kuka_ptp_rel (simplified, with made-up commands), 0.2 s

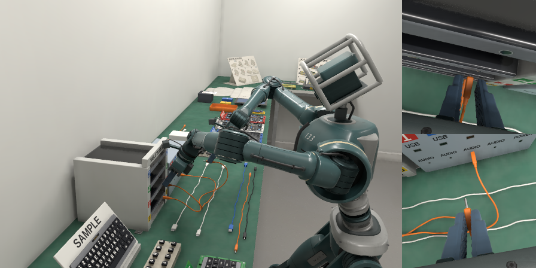R joints 118 42 -117 121 -107 66 -98, 476 -151 963, 50 1 -87, 2 -100 0, 8. L joints 105 14 -113 83 -104 62 -105, 605 41 932, 52 0 -85, 1 -100 0, 18. Torso joints 343. Base. Camera 239 1263 1544, 19 -93 -31, -98 -21 4

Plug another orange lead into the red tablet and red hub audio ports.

R: PTP_REL {A1 -0.57, A2 -1.22, A3 0.21, A4 -0.61, A5 -0.25, A6 -0.02, A7 0.77}
R: GRIP(0.4)
L: PTP_REL {A1 0.48, A2 0.29, A3 0.15, A4 0.77, A5 0.14, A6 0.36, A7 0.29}
